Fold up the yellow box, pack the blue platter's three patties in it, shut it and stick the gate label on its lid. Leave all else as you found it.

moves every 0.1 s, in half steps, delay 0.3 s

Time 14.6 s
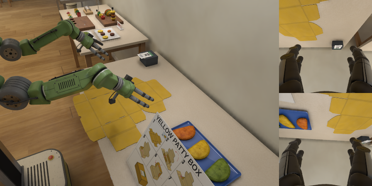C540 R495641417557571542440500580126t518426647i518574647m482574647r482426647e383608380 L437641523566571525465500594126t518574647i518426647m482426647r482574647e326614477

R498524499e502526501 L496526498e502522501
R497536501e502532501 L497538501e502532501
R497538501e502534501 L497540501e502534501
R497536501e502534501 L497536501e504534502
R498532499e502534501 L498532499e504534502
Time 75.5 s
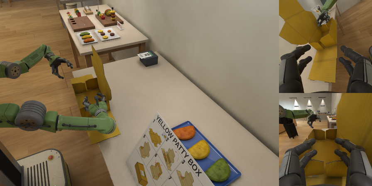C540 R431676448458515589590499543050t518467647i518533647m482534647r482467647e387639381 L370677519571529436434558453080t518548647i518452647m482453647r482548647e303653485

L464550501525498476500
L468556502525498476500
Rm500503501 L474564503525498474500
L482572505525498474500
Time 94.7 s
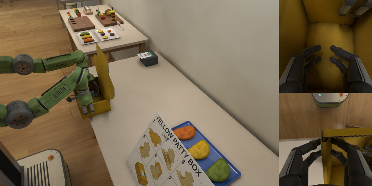C540 R423691439498600506458494591019t518485643i518520646m482520645r482486644e364649392 L420696477526583450411500454023t518520646i518481647m482480646r482520646e334638479

Ri500479491m500480492r500515493 Lr500494500
R506498496502500501500t500507497i500478490m500479491r500516493 Lm500490503
R506496496505500503500t500508496i500476489m500478490r500517492
R506494496507500503500i500476489m500477490r500518491
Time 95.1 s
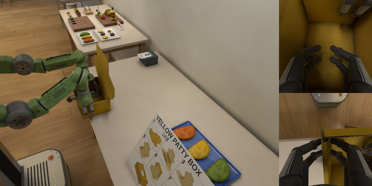C540 R423691439497600506458493591018t518485643i518519646m482520645r482486644e364649392 L420696477526583450411500454023t518520646i518481647m482481646r482521647e334638479

R505492498505500503500t500509496r500518491
Rr500518491
Rt500513495i500481492m500481492r500523488
Rt500514494i500480491m500480491r500524487 Lm500489503
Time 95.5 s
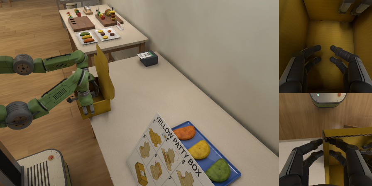C540 R423691438496600509459490591010t518488642i518514644m482514644r482488643e364649391 L420696477526583450411500454023t518520646i518481647m482481646r482521646e334638479

R502492501504498500500i500478490m500479490 L494522499498502499500t500497500i500504500m500499502
R503494499513498500500t500511495i500481491m500481491r500521489 L496496500495502497500t500496500i500505500m500503501
R502496496520498500500t500507497i500486494m500487494r500516492 L496464498487502494500t500496500i500505500m500504500
R498498495522498500500t500505498i500490496m500490496r500513494 L503434493477502487500t500496500i500505500m500507499r500495500
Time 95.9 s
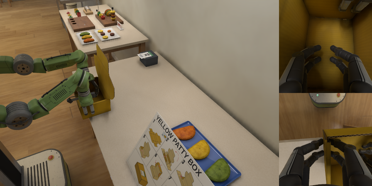C540 R423691438495599510459489590004t518490643i518510644m482510643r482491643e364649391 L420696477526583450411500454023t518520646i518481647m482480646r482520647e334638479

R493500492522498500500t500503499i500493497m500493497r500510496 L506420487471500482500t500496500i500505500m500507499r500495500
R493502492524498500500t500501500i500494498m500494498r500508497 L507424481468500483500t500496500
R494502493524498500500i500495498m500495498r500507497 L513432477468500483500i500504499m500503499r500496499
R498502495524498500500m500495498 L520442472467502482500t500500501i500501500m500500501r500499500
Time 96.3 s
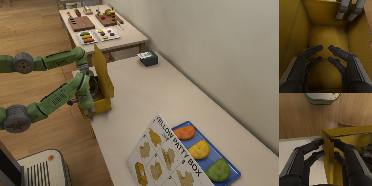C540 R424691438495597523458477588005t518490643i518511644m482511644r482491643e362651388 L421687476530575441411499454012t518514646i518486647m482485647r482514647e332637480

R500504496521498499500t500500501i500495498m500495498r500506498 L523452466466502484500t500499499i500502499m500502499r500498499
Ri500495498 L525466457467500485500t500495498i500507497m500507497r500493497
R496500498504500500500i500495498r500505498 L530478446468500483500t500499500i500499500m500501500r500500501
R496500498m500495498r500504498 L533490436467500482500i500498501r500502501
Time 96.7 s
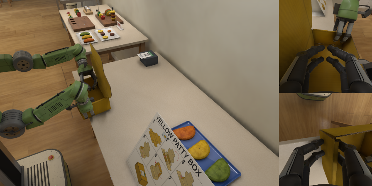C540 R423691437494592539457462582006t518490643i518512645m482513645r482491643e359654383 L425673471538555425411500455006t518512647i518490646m482488646r482510646e332635482

Ri500496498 L536502429468500483500
L540514421469498485500
Rr500504499 L536524424473498487500
L520528454485498490500
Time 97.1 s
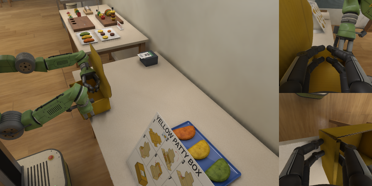C540 R423691437494590543457459580007t518489644i518512645m482513646r482491643e358655382 L432668458543531415411500455004t518510646i518490646m482490646r482509646e335637481

L503528484
R498502499i500496499m500496498r500505498 L496524498498500499500
L496524500
R498504499 L494530499
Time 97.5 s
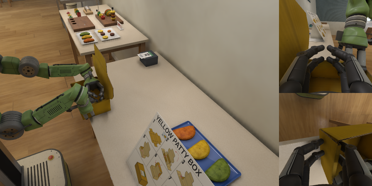C540 R424691437494590542457459580008t518489644i518513645m482513646r482490644e358655382 L438673446545514412411500454005t518511647i518490646m482489646r482511647e340641478

R498506499i500497499m500497499r500503499 L494534499
Rt500500499i500499500m500499500r500501500 L495536497
Rt500499500i500501500m500501500r500499501 L495538497r500499500
Rt500498500i500502500m500501500r500498500 L493540497m500498501r500498500
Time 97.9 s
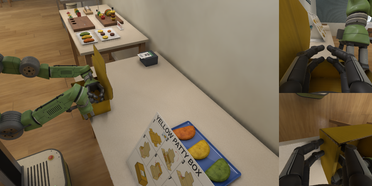C540 R423692437494590542456460580008t518489644i518513645m482513645r482490643e358655382 L439674446546512412411501454005t518511647i518490646m482490646r482511647e341642478

Rt500498501i500502500m500502500r500497500
Rt500498501i500502500m500502500 L493542497m500497501
Rt500499500r500498500 Lr500497500
R505502503t500498500i500502500m500503500r500497501 Lm500497502
